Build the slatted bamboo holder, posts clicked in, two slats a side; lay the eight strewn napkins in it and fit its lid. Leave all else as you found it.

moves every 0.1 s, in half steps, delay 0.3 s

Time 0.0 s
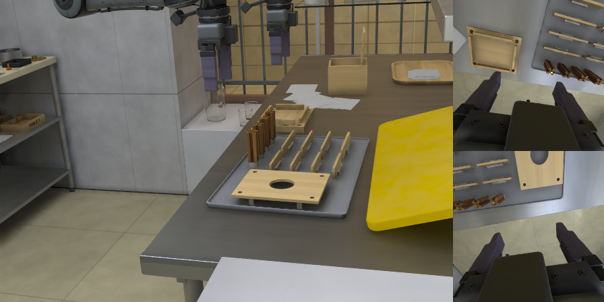C520 R490573557500600500473500404094e411525601 L530577632500600500474500404094e466519697

hold
B500504505
B500513519
B500526537
B501537551
B503543560
B504544562
B504541558
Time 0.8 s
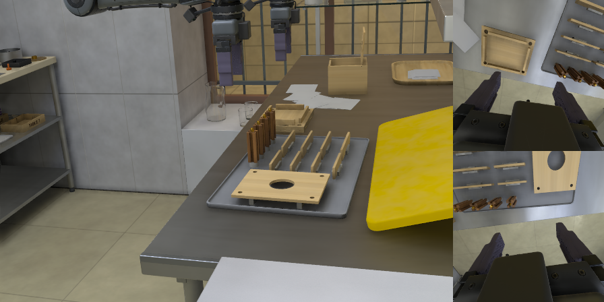C520 R503573575500600500482500402094e420525610 L535577653500600500483500401094e466519711

B504533547
B503522532
B501509514
hold
hold
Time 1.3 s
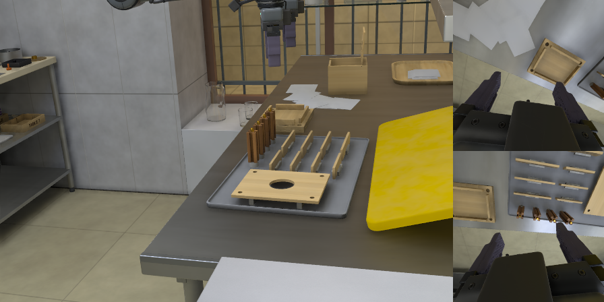C520 R525573613500600500502500400094e437525630 L541577696500600500503500400094e462519739

hold
hold
hold
hold
R500500502499518496460 L496496532500496500462
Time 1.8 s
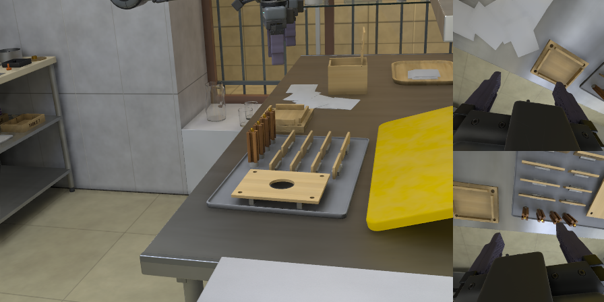C520 R525573612500600500502500400094e437525630 L541577696500600500503500400094e462519739

R498498502499538494460 L493492566500490500500
R493500505500550500460 L489492589500486500500
R495500503501556504460 L489490598500484500500
R495502503501558504465 L488490602500484500500
R493502505502558502500 L486490603502484500500
R493500505500558500500 L486490601502484500500
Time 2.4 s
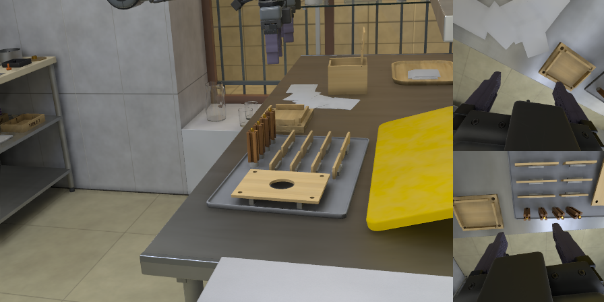C520 R524573613501600499473500404067e435525628 L539576711500600499511499401090e454522746

R495500503500560498500 L488488604500482500500
R495500503500560500500 L488488604500482500500
R493500503500558500500 L488490602502484500500
R495500503500558500500 L491490600502484500500
R495500505500558500500 L489490598500484500500
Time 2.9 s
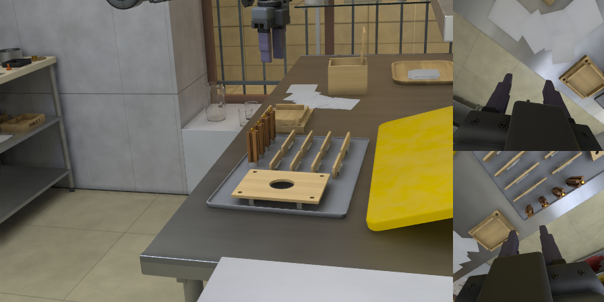C520 R523573614500600500425500434039e434524626 L536573739500600499527499404056e445524751

R495500505500558500500 L490490584500488500500
R493500503500558500500 L492492560502490500500
R493500503500560500500 L496496532
R495500503500558500500
R495500503500552500500 L500500500
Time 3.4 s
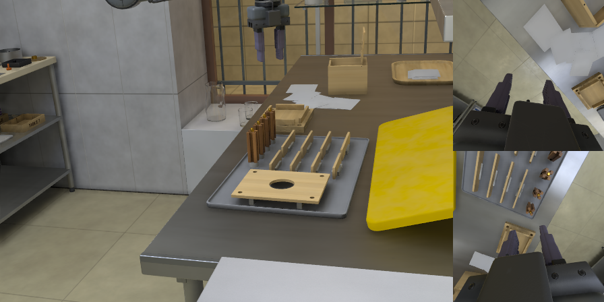C520 R521573615500600500401500484039e434524622 L533570764500600500539499408056e443524754

R495500503500542500500
R498500502500524500500
hold
hold
hold
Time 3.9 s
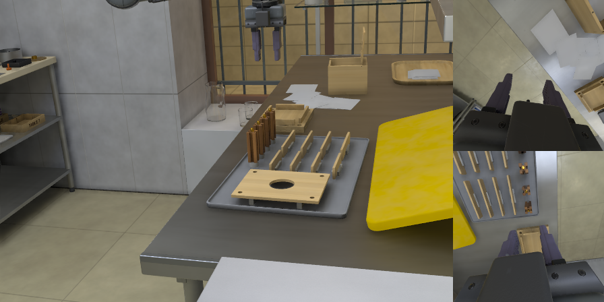C520 R520573616500600500405500530039e434524619 L532569767500600500541500409056e443524755

hold
hold
hold
R500500498
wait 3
R500504500 L500504500
R500514500e500514500 L500514500e503514496
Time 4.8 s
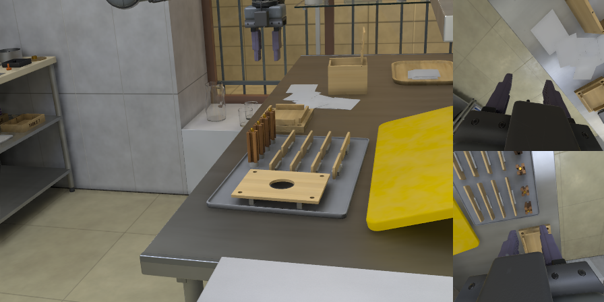C520 R520573616500600500405500531039e434524619 L532569767500600500541500409056e443524755

R500528500e500530498 L500530500e503530496
R498542500e500540500 L500542500e502540498
R500550500e500542508 L500550500e500540500
R500550502e500542508 L500548500e500540500
R500542502e500540502 L500542500e500540500
R500538500e500540498 L500538500e502540500
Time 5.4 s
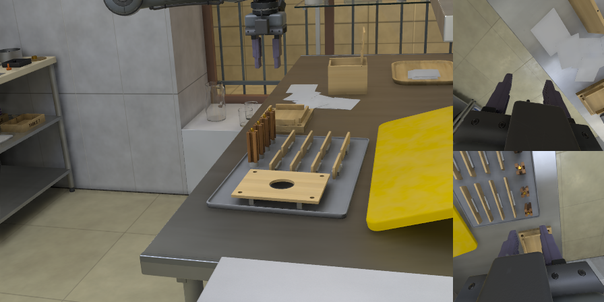C520 R520581616500600500405500531039e434532620 L533577767500600500541500409056e443532754

R500536500e500540498 L500536500e500540500
R500538500e500540498 L500538502e500540500
R500540500e502540500 L500542500e500540500
R500540500e502540500 L500540500e500540500
R500536500e500540498 L500534500e502540500
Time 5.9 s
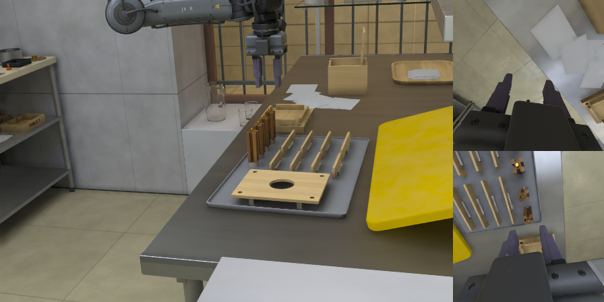C520 R520593616500600500405500531039e434543620 L533589767500600500541500409056e443543754

R500526500e500540490 L500526500e502540500
R500512500e502524492 L500514500e502524500
Le502506500
hold
hold
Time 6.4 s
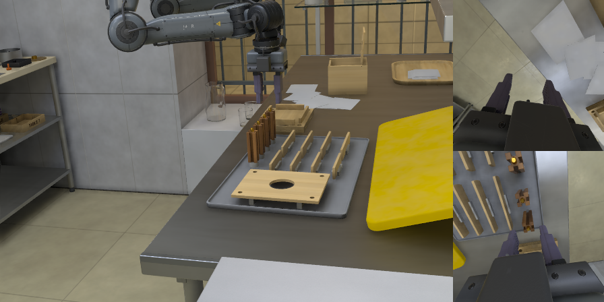C520 R520602616500600500405500531039e434552619 L532598767500600500541500409056e443553754

hold
R500526498
R500552500502502502500 L500500500
R499556504
R500546500500502500500
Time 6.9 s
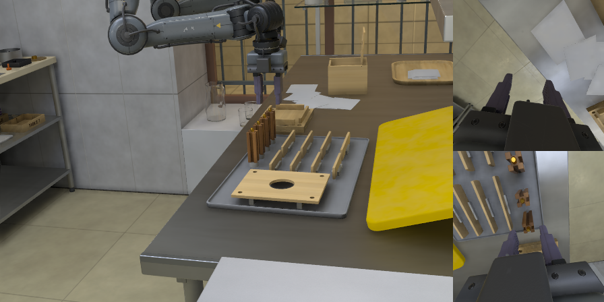C520 R520602616500600500405501531039e434552621 L533598767500600500541500409056e443552754

R500526498
hold
hold
R500500498500500500461
hold
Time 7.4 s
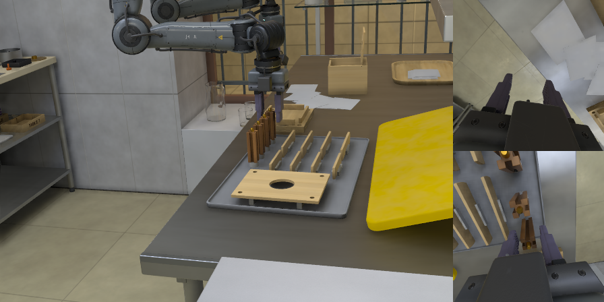C520 R520614616499600501406499533039e435553629 L532598767500600501541500409056e443552754

hold
hold
hold
hold
hold
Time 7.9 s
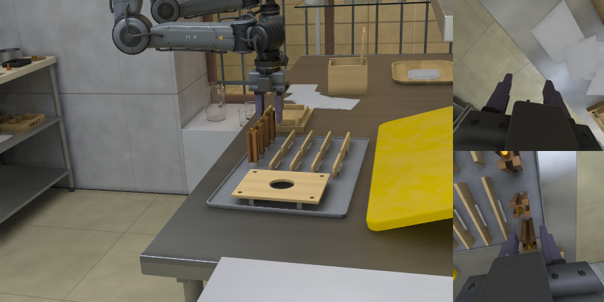C520 R520614616499600501406499533032e435553629 L533598767500600500541500409056e443552754

hold
R500496502
R501472506
R503446517
R505446550
R505458580500498500500
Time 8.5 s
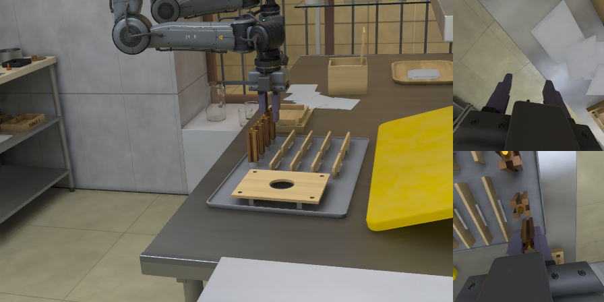C520 R520612616499600500406499533021e435553626 L532598767500600500541500409056e443552754

R506476597
R507492601
R508500604502498500500
R510500604
R508500604502498500500
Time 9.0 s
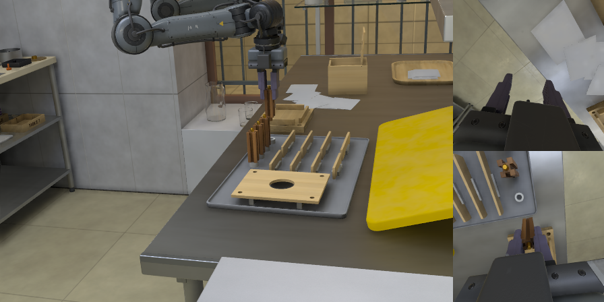C520 R521601634499600499405500532021e439552618 L532598767500600500541500409056e443552754

R508500604500498500500
R508500604500498500500
R509500602
R506506595502498500500
R506512585
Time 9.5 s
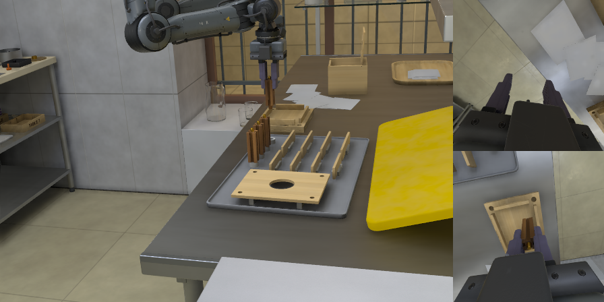C520 R523602663499600499405499530021e449552625 L532598767500600501541500409056e443552754

R504516562500498498500
R503518537
R501512515
hold
hold
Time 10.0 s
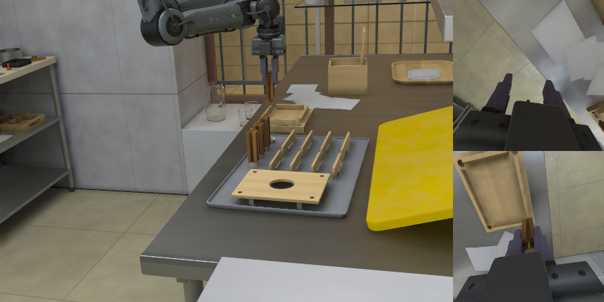C520 R525604684500600500404500529021e455551637 L533598767500600501541500409056e443552754

hold
hold
R502510498502500500500
R504518499
R502520500
R502516500
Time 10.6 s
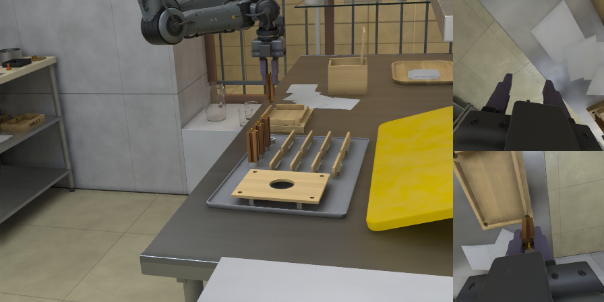C520 R525606685500600501404500529021e454551639 L533598767500600500541500409056e443552754

R500516498
R500516500
R498510500
R500504500
hold
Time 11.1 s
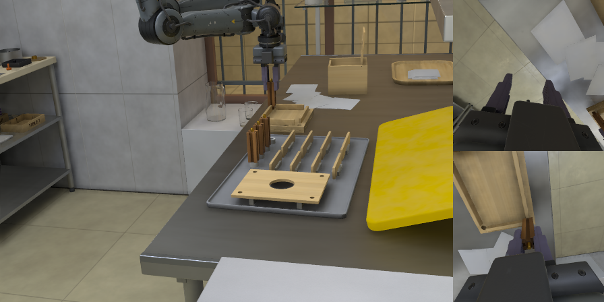C520 R526611685499600501404499529021e452551642 L533598767500600500541500409056e443552754

hold
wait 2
R500506500
R498514498
R496518497
R494518497
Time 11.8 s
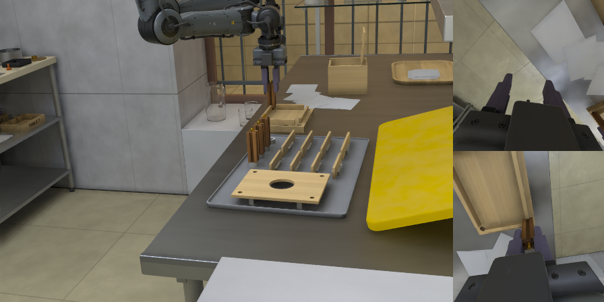C520 R526612685500600501404499529021e452551643 L533598767500600500541500409056e443552754

hold
hold
hold
R496508497
R500502500500500502518
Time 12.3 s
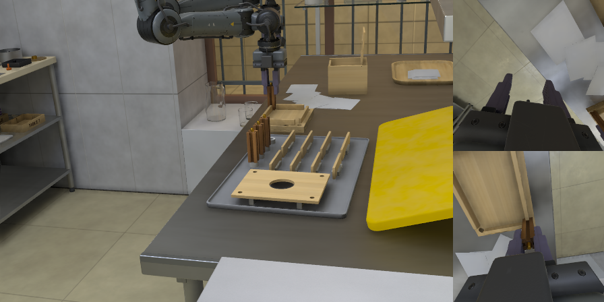C520 R526613685500600501404500529021e451551643 L533598767500600500541500409056e443552754

R500500500
hold
R500500500
hold
hold
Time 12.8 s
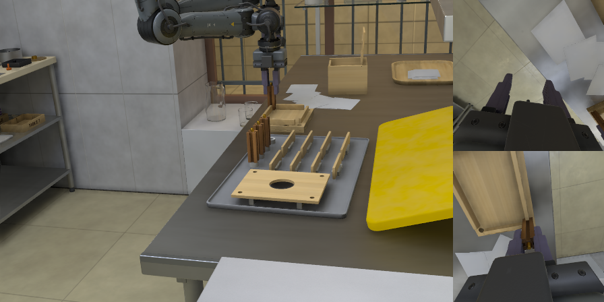C520 R526613685500600501404499529034e451551643 L532598767500600500541500409056e443552754

R500494500
R500468498
R500440490
R496438458
R491454423
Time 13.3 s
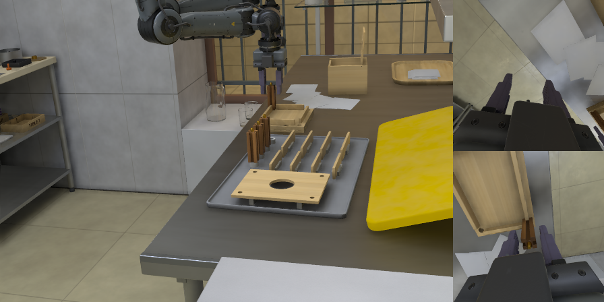C520 R526612685499600501404499529039e452551641 L532598767500600500541500409056e443552754

R487474402500502500500
R486488395
R485496397
R488500396
R488502394498502502500
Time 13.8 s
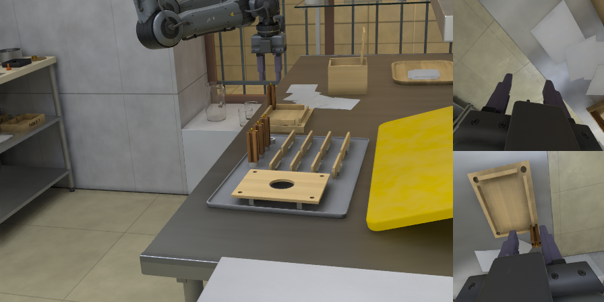C520 R524600668500600501404500529039e449552624 L533598767500600500541500409056e443552754

R486502393
R488500396
R486502395500502500500
R487500398
R487502398
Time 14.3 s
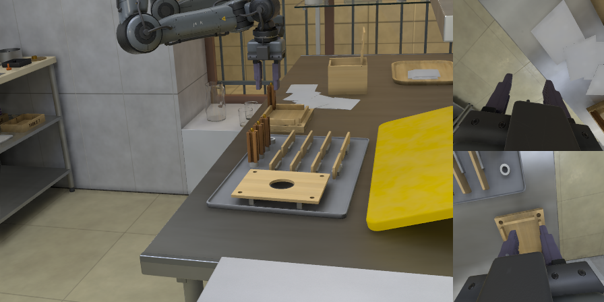C520 R520599639499600501405499530039e438552616 L533598767500600500541500409056e443552754

R489504400
R489508410498502500500
R491512431
R494514456
R498508481
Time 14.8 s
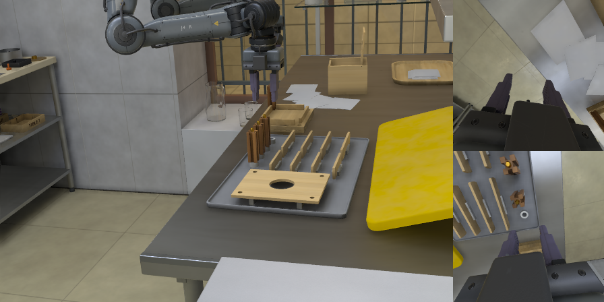C520 R517600611499600501405499531039e432552617 L533598767500600500541500409056e443552754

R499502494
hold
hold
R502526500
R502550500
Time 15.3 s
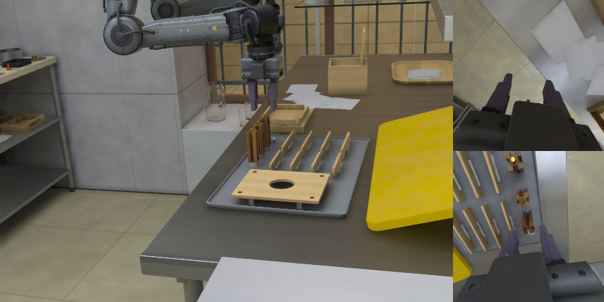C520 R516602603500600500405499532039e432552619 L533598767500600500541500409056e443552754

R499554504500502500500
R500544500
R500524498
R500508500
hold
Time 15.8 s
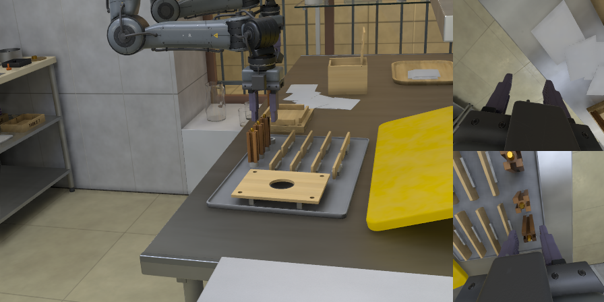C520 R516611603499600500405499532039e434553628 L533598767500600501541500409056e443552754

R500500500500500500461
hold
hold
hold
hold
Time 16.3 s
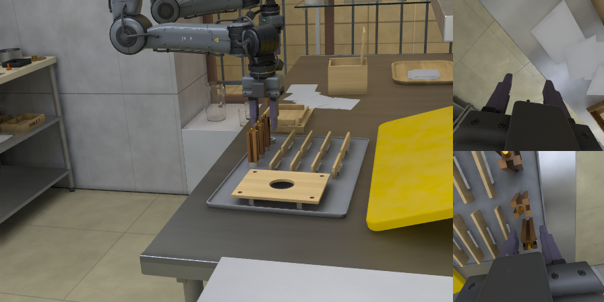C520 R516614603500600500405499533037e435553629 L533598767500600500541500409056e443552754

hold
R500496502
R503470507
R509444516
R524444545
R536460574
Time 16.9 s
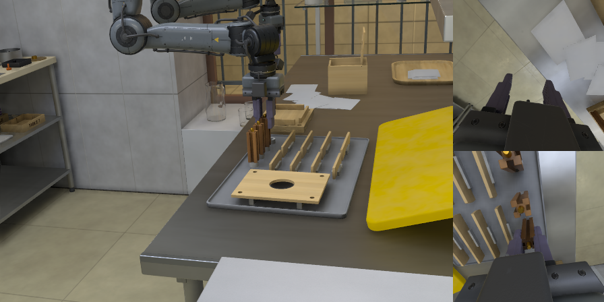C520 R516612603499600500406499533021e434553625 L532598767500600500541500409056e443552754

R544480590500498500500
R547494593
R547500595
R546500597502498500500
R547500595
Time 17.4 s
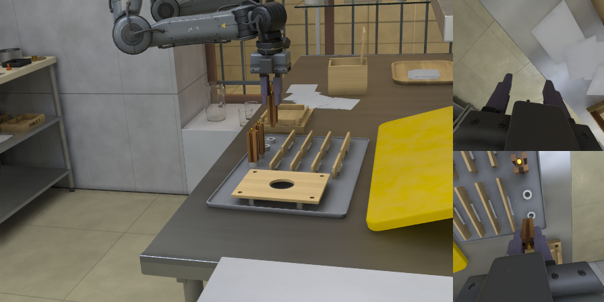C520 R524602619499600500405500532021e441552618 L533598767500600500541500409056e443552754

R549498595
R549498595500498500500
R547500595
R547500595
R545500594500498498500
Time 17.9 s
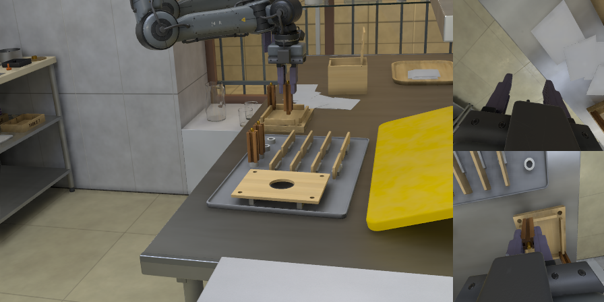C520 R537602646499600500405499531021e457550627 L532598767500600501541500409056e443552754

R544506588
R538512579
R528516556
R516518534
R506512513
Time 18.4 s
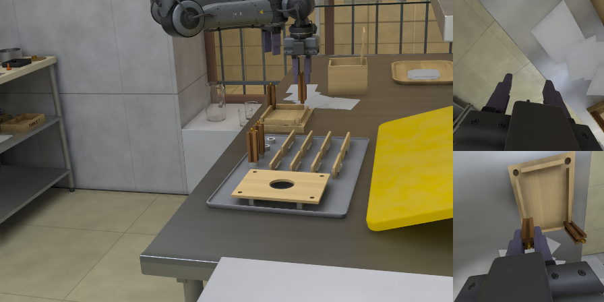C520 R549603671499600500404499529021e470545645 L533598767500600501541500409056e443552754

R501504504
R502500500500498500500
hold
hold
R500500498e495504493
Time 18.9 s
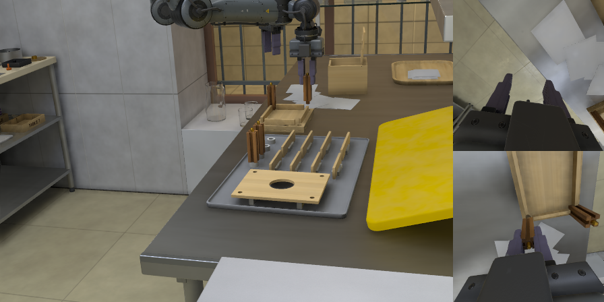C520 R553606678500600500404500529021e472543650 L532598767500600500541500409056e443552754

Re492508488
hold
Re490506488
R500506502
R498514498
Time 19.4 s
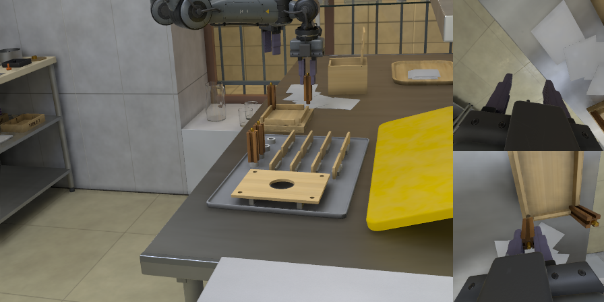C520 R553606677499600500404500528021e471543648 L532598767500600500541500409056e443553754

R500518500
R502516500
R500516500
R500516500
R500514500
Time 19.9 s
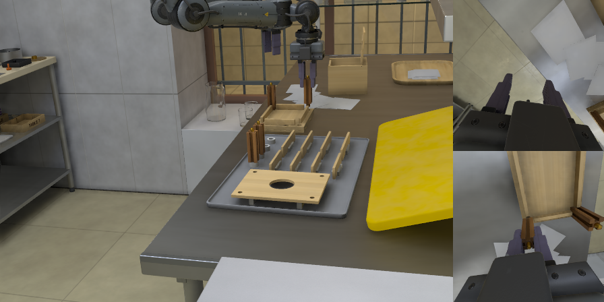C520 R553609677499600500404499528021e470544648 L533598767500600500541500409056e443552754

R500506500
hold
hold
hold
R500506500
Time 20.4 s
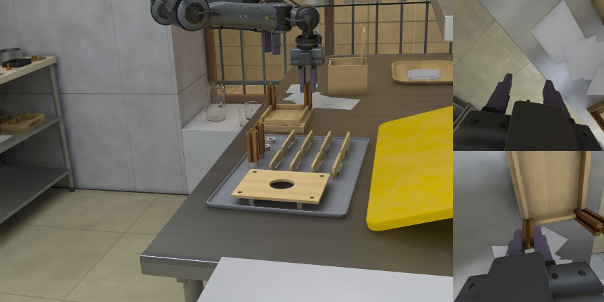C520 R553612677499600500404499528021e470544649 L533598767500600500541500409056e443552754

R498514500
R496518499
R494518497
R493520497
hold
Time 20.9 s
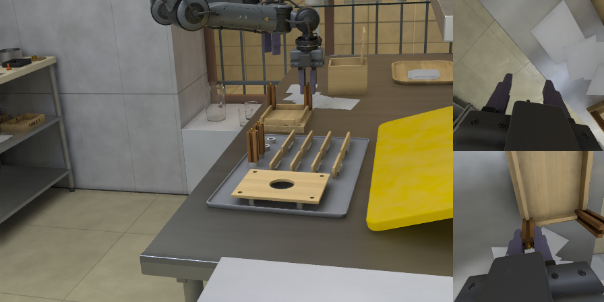C520 R553613677499600500404499528021e470543650 L533598767500600500541500409056e443552754

hold
R496510499
R500502500500500502518
hold
R500500500
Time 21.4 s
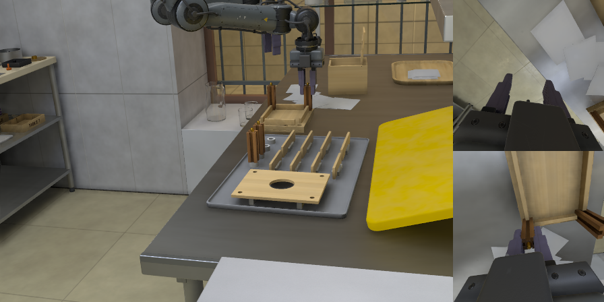C520 R553613677500600500404500528021e470544650 L533598767500600500541500409056e443552754

hold
hold
hold
R500494500
R500468500
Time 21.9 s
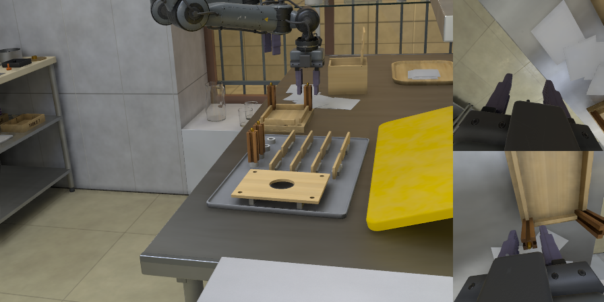C520 R553613677499600500404499528039e470544650 L533598767500600500541500409056e443552754

R498440491
R483438460
R466454426500502500500
R453474407
R454490403
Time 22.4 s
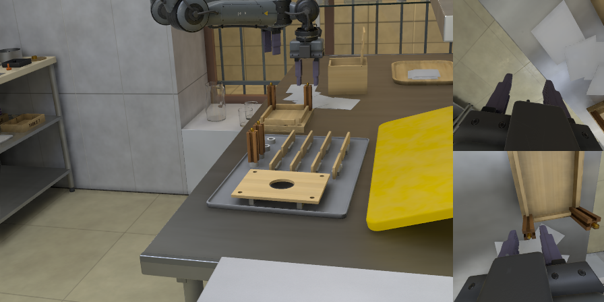C520 R552603674500600500404500528039e469545644 L533598767500600500541500409056e443552754

R454498401e436520451
R454500401
R452502401500502500500
R454502403
R454500403
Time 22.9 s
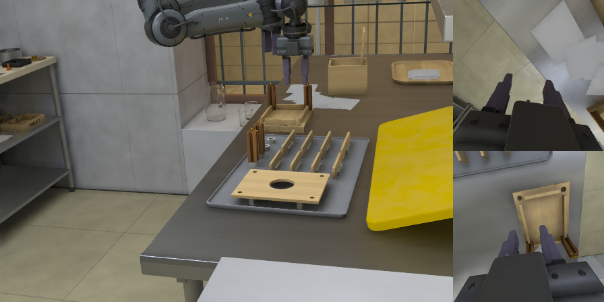C520 R539599648500600500404500529039e453551629 L532598767500600500541500409056e443552754

R454500401
R454500401498502502500
R454500403
R456502404
R455502406500502500500
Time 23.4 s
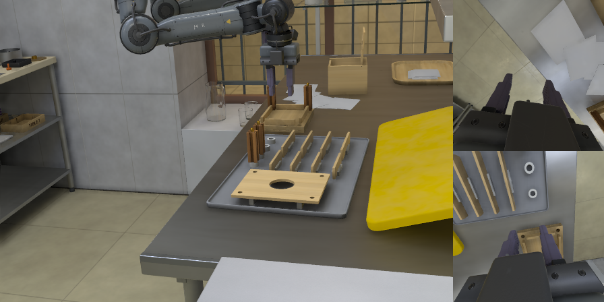C520 R526599621500600500405500530039e438553623 L532598767500600500541500409056e443552754

R456504410
R460508415
R470512435
R479512459
R491508482
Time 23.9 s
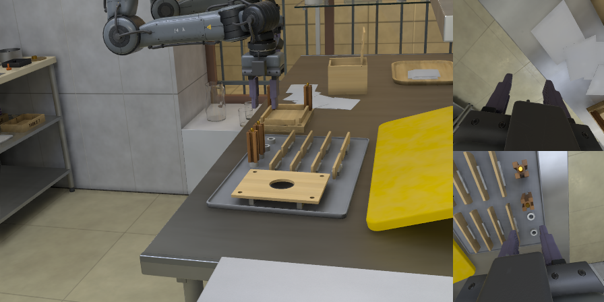C520 R514600595500600501405500531039e431553625 L532598767500600500541500409056e443552754

hold
hold
hold
R500526500
R500550500500502500500
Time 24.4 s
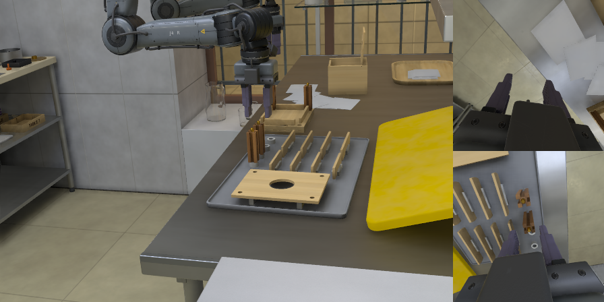C520 R512602590500600500405500531039e431553626 L533598767500600500541500409056e443552754

R500554502
R500544502500502500500
R500524500
R500508500
hold
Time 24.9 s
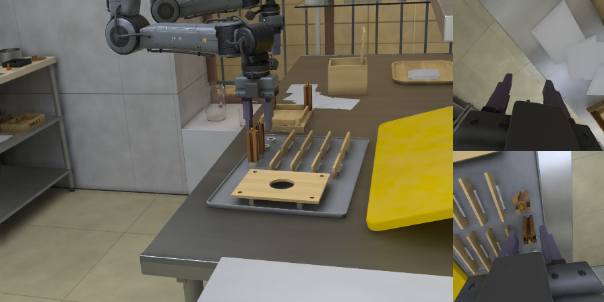C520 R512612590500600500405499533039e433553630 L533598767500600501541500409056e443552754

R500500500500500500461
hold
hold
hold
hold
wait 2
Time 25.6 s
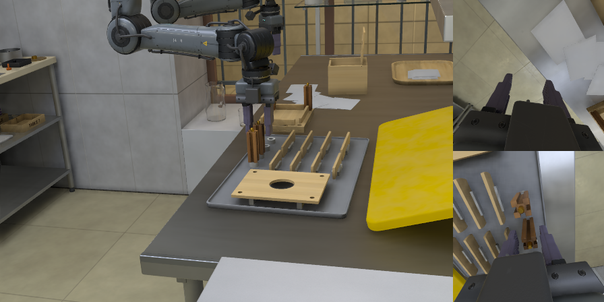C520 R512613590500600500406499533028e433553631 L533598767500600500541500409056e443552754

hold
R500496502
R500472508
R502450521
R503452556
R506466585500498500500
